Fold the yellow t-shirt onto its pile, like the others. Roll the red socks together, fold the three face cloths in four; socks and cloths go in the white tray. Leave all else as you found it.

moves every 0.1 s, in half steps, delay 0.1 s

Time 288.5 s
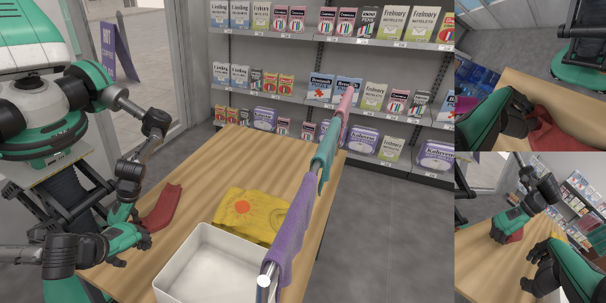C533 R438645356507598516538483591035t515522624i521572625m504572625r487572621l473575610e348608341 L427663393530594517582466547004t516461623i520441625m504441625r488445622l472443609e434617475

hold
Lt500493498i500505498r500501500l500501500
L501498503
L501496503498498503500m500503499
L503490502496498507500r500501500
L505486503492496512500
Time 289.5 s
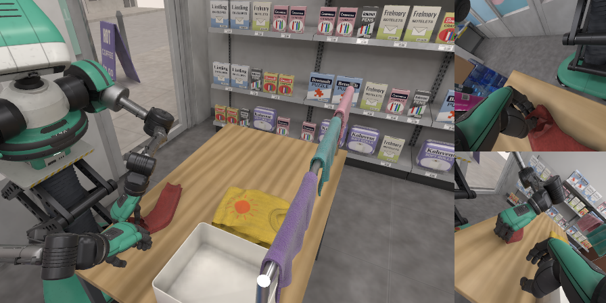C533 R438645356507598516538483591035t515522624i521572625m504572625r487572621l473575610e348608341 L428659393517598510583480552003t516460623i521442626m504442625r488446622l472444609e435619479

L509484508488492518500i499506498
L511486509487492520500t500492498l500501500
L512488510486490522500i499507498m500503499
L515490514483488522500r500501500
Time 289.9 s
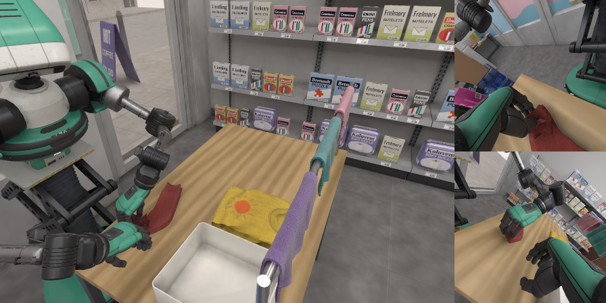C533 R438645356507598516538483591035t515522624i521572625m504572625r487572621l473575610e348608341 L430656395503600502582496558003t516460623i521442626m504442625r488447622l473445609e435621484

L517490518483486522500t500492497m500504499l500501500
L519490519483484522500t500491497i500508497r500502500
L517490518483486520500
L514492516484488518500l500501500
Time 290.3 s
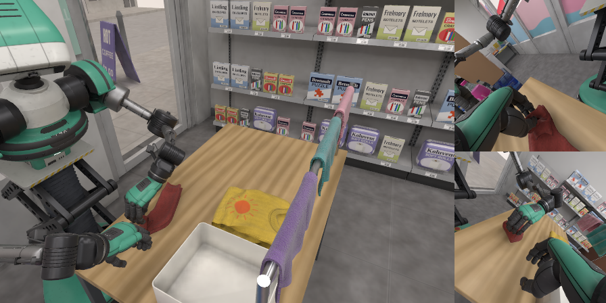C533 R438645356507598516538483591035t515522624i521572625m504572625r487572621l473575610e348608341 L433654397488599490574516565003t516460623i521442626m504443626r488448622l473446609e435626492

L511494512486490515500
L509496508491492511500
L506498506494496506500
L502500504498498503500
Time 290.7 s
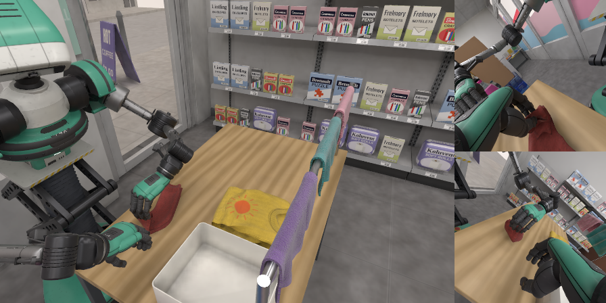C533 R438645356506598516538483591035t515522624i521572625m504572625r487572621l473575610e348608341 L434653399480596480568528568003t516460624i521442626m504443626r488449622l472447609e433629498

hold
hold
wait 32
L503498502497498501500
L506498506495498504500
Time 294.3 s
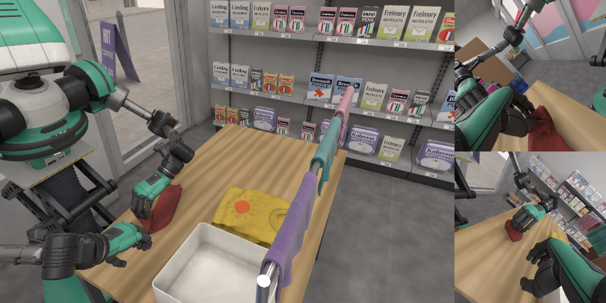C533 R438645356506598516538483591035t515522624i521572625m504572625r487572621l473575610e348608341 L435653400479596479568529568003t516460624i521442626m504443626r488449622l472447609e433630499

L510500511492494509500
L512502515488492511500e493508526
L514502519485490512500
L516500520484488514500
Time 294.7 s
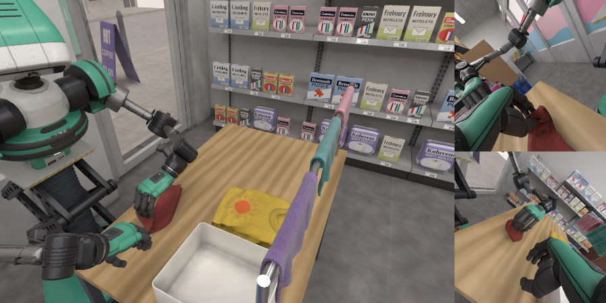C533 R438645356506598516538483591035t515522624i521572625m504572625r487572621l473575610e348607341 L436653401475593473563536568003t515460624i521442626m504443626r488449622l472447609e432631502

L514502519486490515500
L512500518487490513500
L512502515487490509500
L509506515488490507500
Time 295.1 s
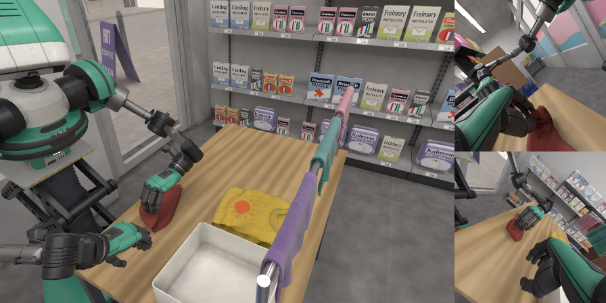C533 R438645356506598516538483591035t515522624i521572625m504572625r487572621l473575610e348607341 L439653404469587462554549568003t515460623i521442626m504443626r488449622l472447609e429634508

L509510515490490508500
L509512515490490508500
L510512514491492506500
L509512513491492506500
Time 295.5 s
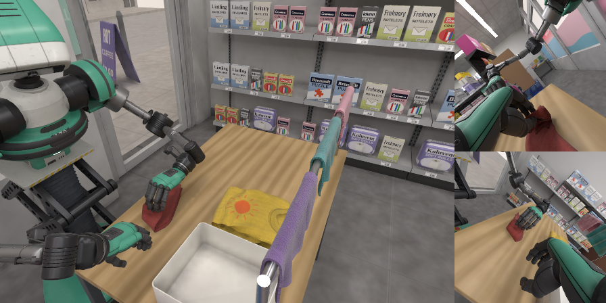C533 R438645356507598516538483591035t515522624i521572625m504572625r487572621l473575610e348607341 L441655407468582453547557568002t515460623i521442626m504443626r488449622l472447609e425638513

L505512508492494505500
L501508506
L501502503
hold
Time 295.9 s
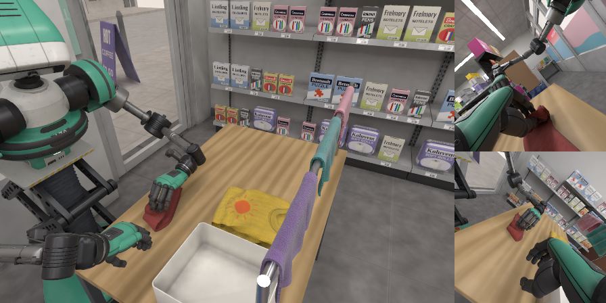C533 R438645356506598516538483591035t515522624i521572625m504572625r487572621l473575610e348607341 L442657409467579448542561567002t515460623i521442626m504443626r488449622l472447609e423640515

L500500500
hold
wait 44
L500498500503498499500
L501498503507498497500t501496499i500505499m500502499r500497500l500497500
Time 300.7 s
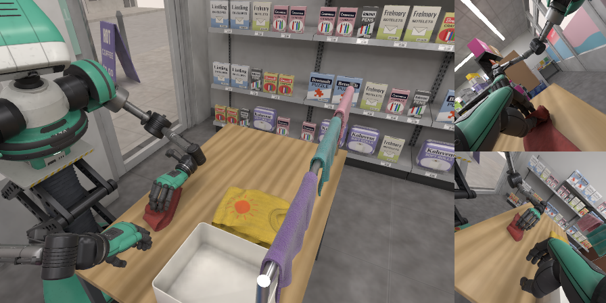C533 R438645356506598516538483591035t515522624i521572625m504572625r487572621l473575610e348607341 L443657409467579448542561567002t515460623i521442626m504443626r488449622l472447609e423640516

L501498503512500493500t500502500i500501499m500500499r500494500l500494500
L502498504516500489500t500505501i500499500m500498500r500493499l500494500
L502498504520498487500t500507501i500496500m500496500r500492500l500494500
L503498507520498487500r500495500l500495500
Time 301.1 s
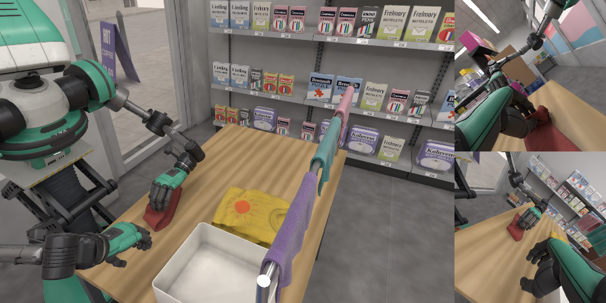C533 R438645356506598516538483591035t515522624i521572625m504572625r487572621l473575610e348607341 L443657410472585455545552572007t515464624i521442625m504441625r488443621l473442609e425638516

L501498506520498487500t500506500i500495500m500496500r500494500l500493500
L503498507519498489500t500502500i500499500m500499500r500498500l500497500
L503500507516498489500t500503500i500496500m500496500r500496500l500495500
L505500508515500491500t500501500i500498500m500498500r500498500l500498500
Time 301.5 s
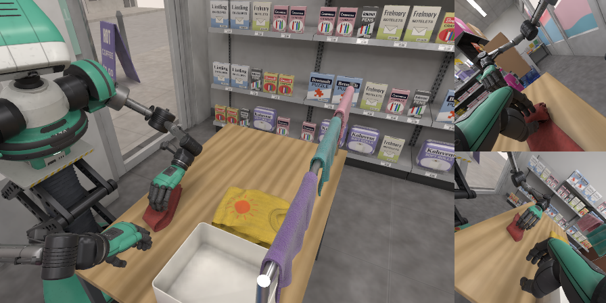C533 R438645356506598516538483591035t515522624i521572625m504572625r487572621l473575610e348607341 L444657411481593468547538580017t515469625i521438626m504438625r488437622l472435609e428634517

L503500509513500491500t500504500i500496500m500496500r500496500l500496500
L505500510513498491500t500502500i500499500m500499500r500499500l500499500
L505502510513498491500t500504500i500496500m500496500r500496500l500496500
L505502508513498494500t500502500i500499500m500498500r500498500l500498500
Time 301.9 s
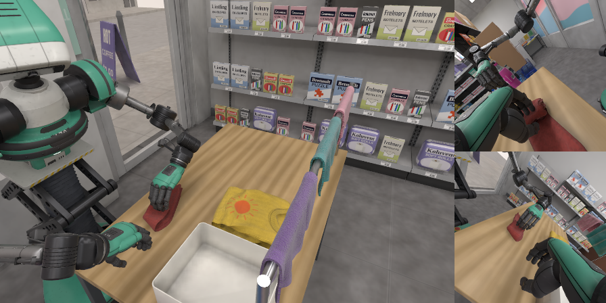C533 R438645356506598516538483591035t515522624i521572625m504572625r487572621l473575610e348607341 L445658414487596476549527583023t515472625i521434626m504434626r488434622l472432609e430631517

L501500506513500494500t500504500i500496500m500496500r500496500l500495500e513484499
L501500503512500493500t500502500i500499500m500499500r500499500l500498500
L500494500513500491500t500503500i500496500m500497500r500497500l500497500
L498488496515500491500i500498500m500499500r500499500l500499500
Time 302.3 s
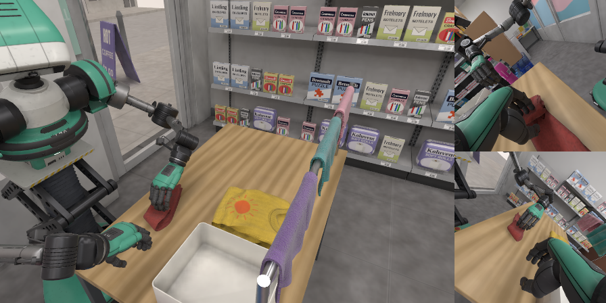C533 R438645356506598516538483591035t515522624i521572625m504572625r487572621l473575610e348607341 L446658415491598485549518585029t515475625i521431626m504431626r488430622l472428609e432628517

L496478495515500491500t500503500i500497500m500497500r500497500l500497500
L495472492515500491500i500499500l500498500
L495470492515500491500t500503500i500498500m500497500r500497500l500498500
L497472493515500491500
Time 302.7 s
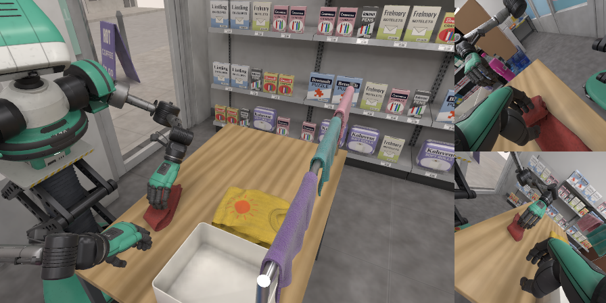C533 R438645356506598516538483591035t515522624i521572625m504572625r487572621l473575610e348607341 L445654414497600496550505587035t515478624i521428626m504428626r488427622l472425609e435625513

L498476496512500493500t500502500i500498500m500498500r500498500l500498500
L497482498508500495500
hold
hold
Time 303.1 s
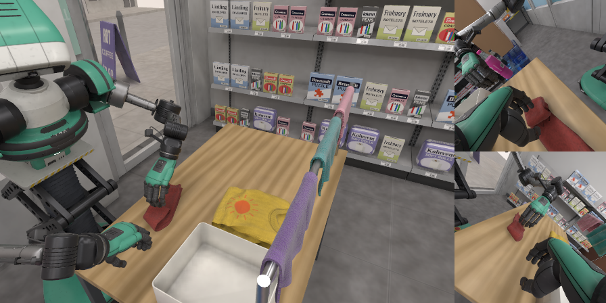C533 R438645356506598516538483591035t515522624i521572625m504572625r487572621l473575610e348607341 L445650414502600503550496587039t515480624i521426626m504426626r488425622l472424609e437622509

hold
L500502500496500502500
L502504501492500505500t500499500i500501500m500501500r500501500l500501500
L502508504487500509500
L501510506482498510500
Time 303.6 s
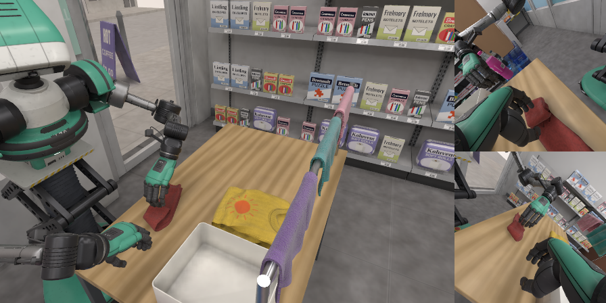C533 R438645356506598516538483591035t515522624i521572625m504572625r487572621l473575610e348607341 L445650413501600501550499587039t514480624i521426626m504426626r488425622l472423609e437622510

L501512506478498512500r500501500
L501514506478498512500i500501500m500501500l500501500
L501516506481498511500
L501516503482498510500
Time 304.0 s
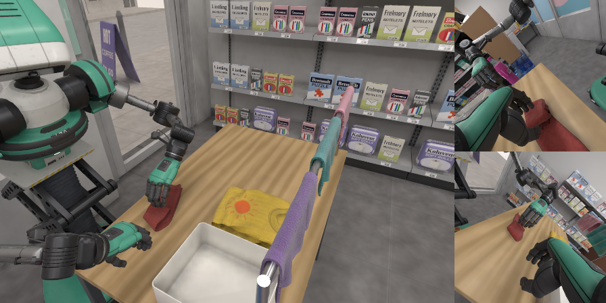C533 R438645356507598516538483591035t515522624i521572625m504572625r487572621l473575610e348607341 L445652414493599487549515586037t515479624i521427626m504427626r488427622l472424609e434626515

L502514501485500509500
L499514502486500507500t500499500r500501500
L500514500488500507500m500501500
L498516499488500507500i500501500l500501500
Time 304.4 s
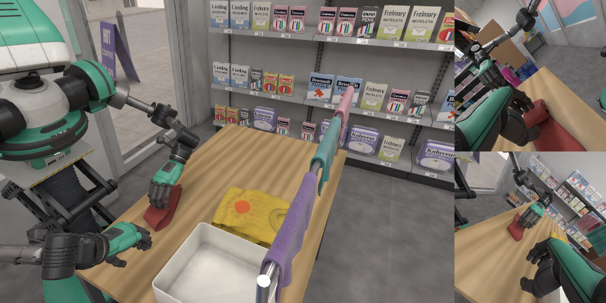C533 R438645356506598516538483591035t515522624i521572625m504572625r487572621l473575610e348607341 L445655414487596476547528584037t515479624i521428626m504427626r488427622l472425609e431630518

L499514497490500505500
L497514498492500505500t500499500
L497510498493500503500
L498508499496500502500
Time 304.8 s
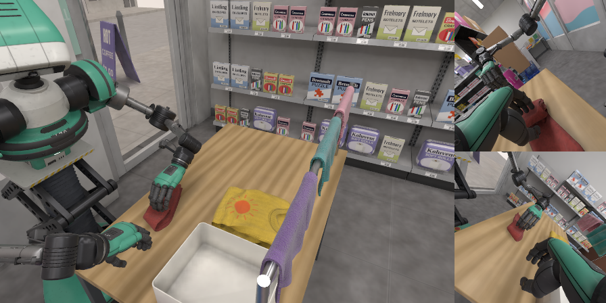C533 R438645356506598516538483591035t515522624i521572625m504572625r487572621l473575610e348607341 L445658413483594469545535582035t515479624i521429626m504428626r488428622l472426609e428633519

hold
hold
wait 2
Lt500497500i500502500m500501500r500505500l500505500
L498500499t501493499i500504499m500502499r500507500l500507500
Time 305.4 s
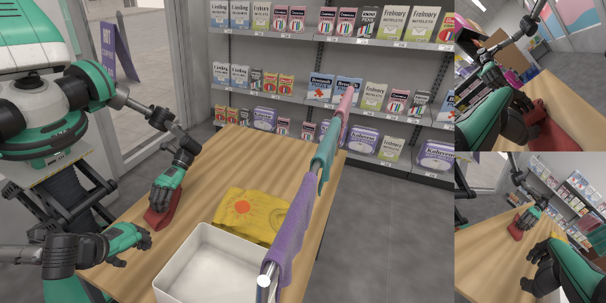C533 R438645356506598516538483591035t515522624i521572625m504572625r487572621l473575610e348607341 L445659413482593468545537581034t515478625i521429626m504428626r488428622l472426609e428634519

L498500499501500498500t501488498i500507499m500504499
L498500499504500498500t501489497i500507498m500504499r500504500l500504500
L499500497504500498500t500492498m500504499r500503500l500503500
L498502496504500498500t500495499i500503500r500503500l500503500
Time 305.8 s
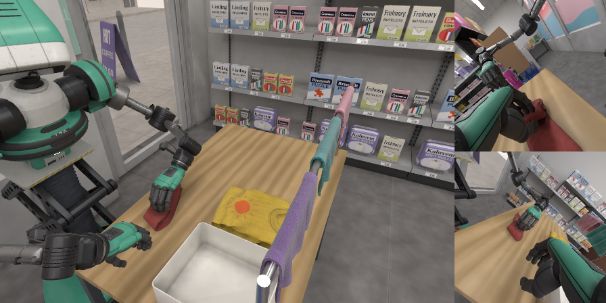C533 R438645356506598516538483591035t515522624i521572625m504572625r487572621l473575610e348607341 L445660413483594469545535582017t516466622i521436624m504432624r488435622l472433609e428633519

L497502498505500496500m500502500
L497502498507500497500i500502500m500502500r500502500l500502500
L499502497507500497500t500498499i500503499m500503500r500502500l500502500
L498502496504500498500t500497499r500503500l500502500
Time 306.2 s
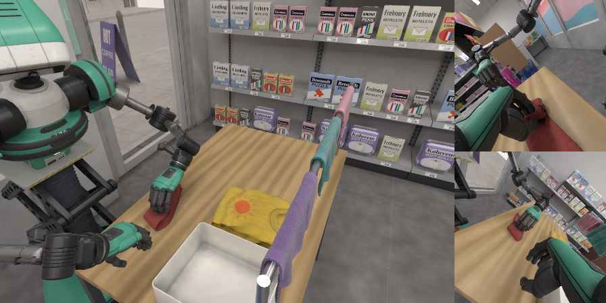C533 R438645356506598516538483591035t515522624i521572625m504572625r487572621l473575610e348607341 L444660412485595473546531583011t516463622i521439624m504435624r488438622l472436609e429633518

L498502499504500498500t500498500
L498500499504500498500i500501500m500501500l501501500
L498500499t500499500i500502500l501501500
L498500499503500499500t500498500m500502500r500501500l500502500
